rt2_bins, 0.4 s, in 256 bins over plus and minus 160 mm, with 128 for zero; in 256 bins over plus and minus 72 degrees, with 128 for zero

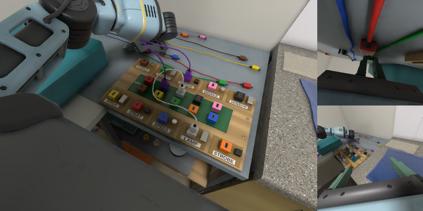R 413 -353 1101, 59 70 -40, 77 -64 1, 110. L 638 419 876, -10 81 -58, -99 -12 0, 17. Base. Head 28 55. Camera 192 34 1258, 51 27 -82, 47 -88 0

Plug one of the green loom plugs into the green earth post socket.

0 128 128 128 128 128 128 0 127 126 138 123 127 128 255 128 128 128 128 128
